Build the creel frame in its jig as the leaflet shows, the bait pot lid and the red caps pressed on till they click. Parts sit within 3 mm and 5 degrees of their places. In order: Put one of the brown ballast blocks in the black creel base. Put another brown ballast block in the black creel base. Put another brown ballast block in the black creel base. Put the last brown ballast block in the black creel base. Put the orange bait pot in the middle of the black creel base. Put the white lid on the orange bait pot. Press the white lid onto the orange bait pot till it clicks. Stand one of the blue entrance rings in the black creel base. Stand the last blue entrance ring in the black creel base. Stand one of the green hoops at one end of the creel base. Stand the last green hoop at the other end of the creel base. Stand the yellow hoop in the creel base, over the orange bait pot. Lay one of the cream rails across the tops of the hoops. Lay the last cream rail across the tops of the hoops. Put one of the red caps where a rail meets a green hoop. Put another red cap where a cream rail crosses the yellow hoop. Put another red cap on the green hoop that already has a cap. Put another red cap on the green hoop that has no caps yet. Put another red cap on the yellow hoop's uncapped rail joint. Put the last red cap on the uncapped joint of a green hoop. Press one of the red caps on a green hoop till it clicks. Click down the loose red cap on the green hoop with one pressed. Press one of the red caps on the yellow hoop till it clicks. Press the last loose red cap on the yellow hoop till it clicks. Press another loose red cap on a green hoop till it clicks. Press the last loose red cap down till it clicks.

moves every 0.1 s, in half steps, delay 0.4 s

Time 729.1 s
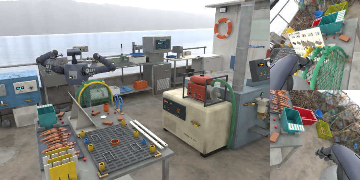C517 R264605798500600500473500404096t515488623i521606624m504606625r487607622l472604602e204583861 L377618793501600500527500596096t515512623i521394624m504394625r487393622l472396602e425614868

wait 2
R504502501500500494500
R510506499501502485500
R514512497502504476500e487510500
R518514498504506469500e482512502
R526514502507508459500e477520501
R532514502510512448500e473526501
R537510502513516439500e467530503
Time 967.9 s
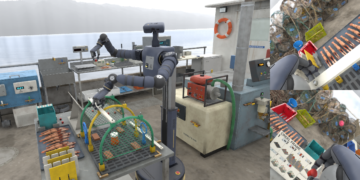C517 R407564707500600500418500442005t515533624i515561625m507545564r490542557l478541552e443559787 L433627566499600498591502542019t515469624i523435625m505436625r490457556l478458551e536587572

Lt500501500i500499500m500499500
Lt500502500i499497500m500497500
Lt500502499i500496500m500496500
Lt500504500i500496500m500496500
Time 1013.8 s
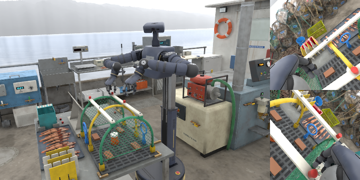C517 R448624640510599508428513432019t515523624i515570625m506544571r490540564l479539556e432576729 L487604569500600499590500543038t515479624i524427625m507427625r490460566l479461560e588567563

R500458500m500500501l500501501
R500456500
R500460500
R500466500
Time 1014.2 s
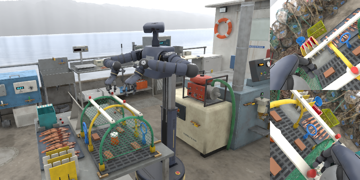C517 R448622641510599508428513432019t515523624i516571625m506544573r490540566l479538559e431576729 L487604569500600499590500543038t515479624i524427625m507427625r490460566l479461560e588567563

R500480500e499482496
hold
hold
hold
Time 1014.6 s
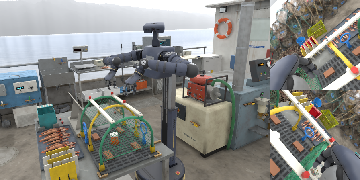C517 R448614641510599508428513432019t515523624i516571625m506544574r490540566l479539559e431571729 L487604569500600499590500543038t515479624i524427625m507427625r490460566l479461560e588567563

B500500499
B500500494
B500500487
R499500503 B500500480
B500500474
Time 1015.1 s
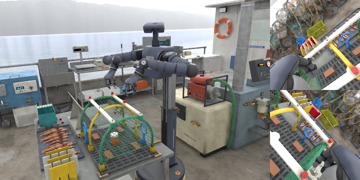C517 R448611640510599509428513432019t515523624i516571625m506544574r490540566l479539559e431569728 L487604569500600499590500543038t515479624i524427625m507427625r490460566l479461560e588567563

R497500503 L497500503 B500500467
B500500461
R499500503 B500500456
B500500451
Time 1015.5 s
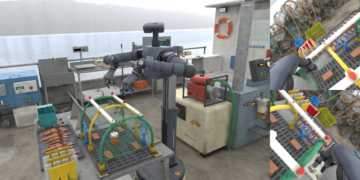C517 R446612645511599508425513436019t515523624i516571625m506544574r490540566l479539559e432569732 L482604572500600500592500539038t515479624i524427625m507427625r490460566l479461560e583567562

L499498503 B500500445
B500500440
B500500435
B500500431
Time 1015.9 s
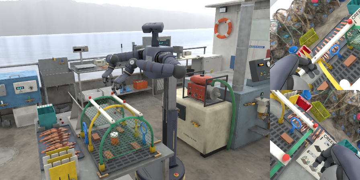C517 R439612659512599507417513445019t515523624i516571625m506544574r490540566l479539559e436569747 L466605582500600500596500528038t515479624i524427625m507427625r490460566l479461560e567567560

B500500428
R501500502 L501500502 B500500425
B500500422
B500500419
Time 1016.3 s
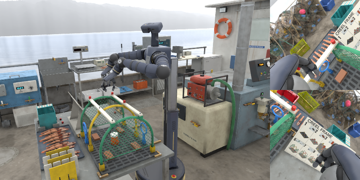C517 R433612682513599504409513462019t515523624i516571625m506544574r490540566l479539559e446569767 L445604601500600500600500509038t515479624i524427625m507427625r490460566l479461560e542567560

B500500417
B500500416
R503498501 B500500416
R503498501 B500500415
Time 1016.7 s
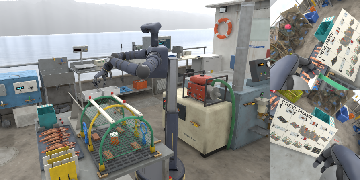C517 R432612710513599501402513484019t515523624i516571625m506544574r490540566l479539559e464569790 L425604629500600500599500486038t515479624i524427625m507427625r490460566l479461560e510567567

B500500415
B500500416
B500500418
B500500420
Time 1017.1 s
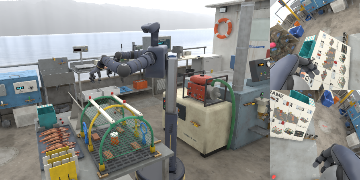C517 R439612741513599498401513509019t515523624i516571625m506544574r490540566l479539559e489569810 L411605664500600500592500461038t515479624i524427625m507427625r490460566l479461560e478567583

B500500422
B500500425
B500500428
B500500432
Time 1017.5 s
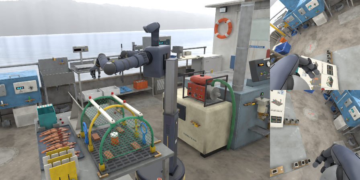C517 R453612769512599495407513533019t515523624i516571625m506544574r490540566l479539559e519569824 L407605702500600500580500439038t515479624i524427625m507427625r490460566l479461560e451567606

B500500437
B500500442
R499500498 B500500446
B500500451
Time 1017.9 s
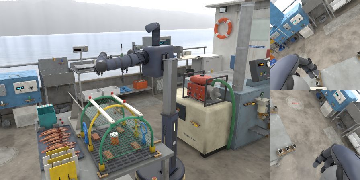C517 R471612791511599492417513554019t515523624i516571625m506544574r490540566l479539559e548569829 L411604735500600500564500423038t515479624i524427625m507427625r490460566l479461560e432567632

R499500498 B500500457
L499500498 B500500463
B500500469
L499500496 B500500476
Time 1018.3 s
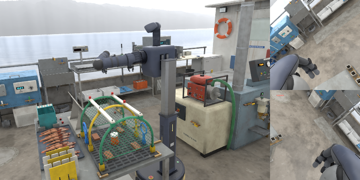C517 R487612804509599490427513567019t515523624i516571625m506544574r490540566l479539559e571569828 L419604759499600500550500413038t515479624i524427625m507427625r490460566l479461560e421567656

B500500483
R497500497 L499500496 B500500489
B500500495
B505500497
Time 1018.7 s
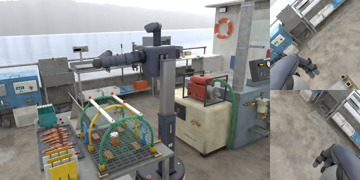C517 R499612810508599489435513575019t515523624i516571625m506544574r490540566l479539559e586569825 L426604774499600500540500408038t515479624i524427625m507427625r490460566l479461560e417567672

B513500493
B524500487
R498504511500500500500 B533499482
B542499478
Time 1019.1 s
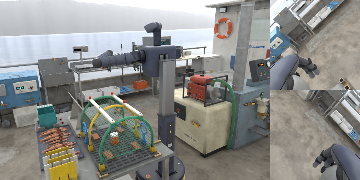C517 R502612812508599489437513576019t515523624i516571625m506544574r490540566l479539559e590569824 L428604777499600500537500407038t515479624i524427625m507427625r490460566l479461560e416567676

R499504511 L500502513 B550499475
L500500506 B556498472
B561498468
R503500501 B564498467
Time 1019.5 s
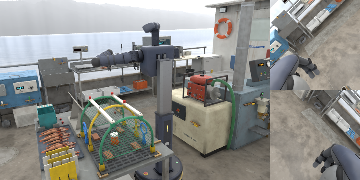C517 R502611824507599490440513579019t515523624i516571625m506544574r490540566l479539559e590569831 L426604792499600501533501406038t515479624i524427625m507427625r490460566l479461560e411567690

B565498467
B565498466
L503500501 B563498468
B559498469
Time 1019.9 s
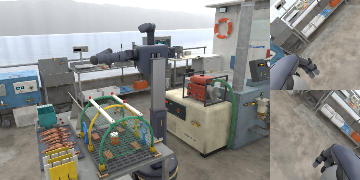C517 R503611851506599489448513584019t515523624i516571625m506544574r490540566l479539559e592569849 L425604827500600500525500403038t515479624i524427625m507427625r490460566l479461560e401567724

B554498471
B548499476
B541499481
B532499484
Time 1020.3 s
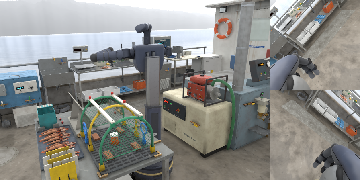C517 R507612882505599488457513589019t515523624i516571625m506544574r490540566l479539559e596569870 L427605866500600500515500401038t515479624i524427625m507427625r490460566l479461560e393567766

R498498494 L499498492 B522499488
B511499495
B504500500
B504500505
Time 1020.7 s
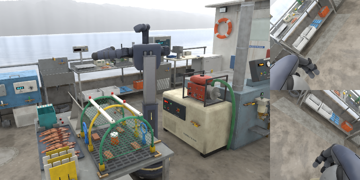C517 R512612904504599487463513592019t515523624i516571625m506544574r490540566l479539559e600569886 L431605893500600500507500400038t515479624i524427625m507427625r490460566l479461560e390567798

B510500511
R499500503 B516500518
B522500525
L496504512 B527500532
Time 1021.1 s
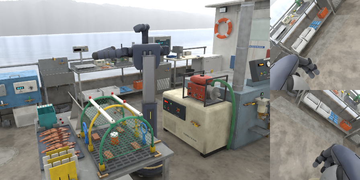C517 R513612908504599487464513592019t515523624i516571625m506544574r490540566l479539559e601569891 L432605898499600500506500400038t515479624i524427625m507427625r490460566l479461560e389567807

B532501538
L497500497 B537501544
R496498495 B541502549
B546502554
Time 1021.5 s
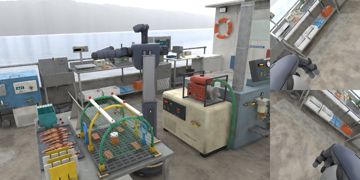C517 R505611914505599488459513590019t515523624i516571625m506544574r490540566l479539559e595569900 L425604900499600500512500401038t515479624i524427625m507427625r490460566l479461560e387567806

L497502503 B550503558
B554503562
B558504566
B561504569
